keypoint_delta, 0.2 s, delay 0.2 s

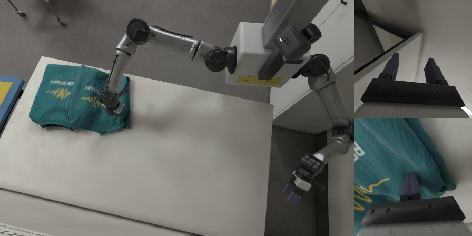R -284 1115 430, 0 100 0, 91 0 -41, 0. L 544 1031 3, -36 57 -73, -26 -82 -51, 60. Base. Camera 1138, 3 94 34, 100 -3 0

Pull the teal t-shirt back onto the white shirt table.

R512500494500501501500501501 L500500500501500500501500500 B500500500
